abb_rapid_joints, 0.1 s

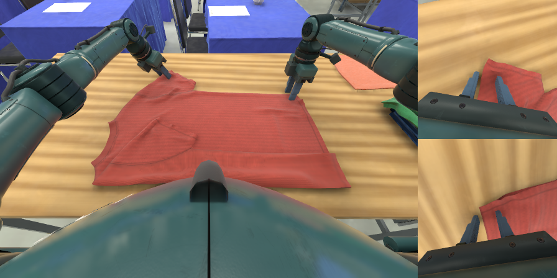R joints 87 30 -96 46 94 -88 106, 603 -300 814, -8 -1 -100, -100 -1 8, 37. L joints 78 14 -68 27 83 -64 -26, 720 184 817, 35 -31 -88, -57 -82 6, 37. Torso joints 297. Base. Head 0 54. Camera 102 0 1215, 59 0 -81, 0 -100 0
T_ROB_R: MoveAbsJ [87.3,29.5,-96.0,46.3,94.1,-87.7,105.9], vmax, fine, tool0;
T_ROB_R: g_MoveTo 37.0;
T_ROB_L: MoveAbsJ [78.2,14.3,-68.2,27.3,83.3,-64.5,-26.5], vmax, fine, tool0;
T_ROB_L: g_MoveTo 37.0;
Set_torso [297.3];
Set_base [0.0,0.0,0.0];
Set_head [0.0,54.0];

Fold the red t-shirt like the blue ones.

T_ROB_R: MoveAbsJ [87.2,29.4,-96.0,46.0,94.1,-87.8,105.8], vmax, fine, tool0;
T_ROB_L: MoveAbsJ [78.3,13.6,-68.0,25.9,83.4,-64.3,-27.2], vmax, fine, tool0;
Set_base [0.0,0.1,0.0];
Set_head [0.1,54.0];
